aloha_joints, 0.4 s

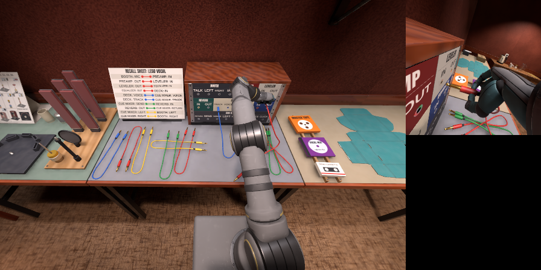R joints -12 56 -26 50 142 -67 -57, 659 -153 218, 40 -33 -86, -25 -94 24, 2, tips 12 28 90, 16 47 91, 5 38 52. Torso joints 561. Base. Head 0 49. Camera 19 159 711, 66 0 -75, 0 -100 0
[-0.218, 0.974, -0.448, 0.878, 2.479, -1.177, -0.994, 0.03, 0.012, 0.028, 0.090, 0.016, 0.047, 0.091, 0.005, 0.038, 0.052, 0.561, 0.000, 0.000, 0.000, -0.001, 0.851]

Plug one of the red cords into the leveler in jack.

[-0.201, 0.998, -0.440, 0.838, 2.477, -1.153, -0.994, 0.00, 0.013, 0.033, 0.088, 0.017, 0.043, 0.089, 0.005, 0.038, 0.052, 0.561, 0.000, 0.000, 0.000, -0.001, 0.851]
